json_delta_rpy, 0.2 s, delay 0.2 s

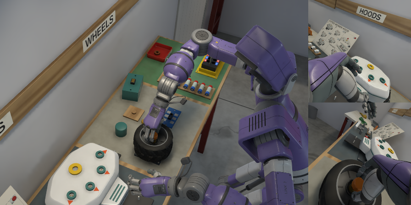R 482 76 967, 0 -1 -100, 36 93 -1, 37, tips 15 20 124, 24 73 125, 6 73 125, -10 40 66. L 479 369 1091, 50 -65 -57, -79 -61 -1, 53, tips 15 -13 124, 21 -81 125, 4 -81 125, -13 -81 122. Base. Camera 369 1076 2149, 9 -71 -70, -98 -19 7

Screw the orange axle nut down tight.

{"right": {"position": {"x": 0.2, "y": 0.5, "z": 0.1}, "rotation": {"roll": -0.3, "pitch": 0.2, "yaw": 20.2}}, "left": {"grip": 0.55}}
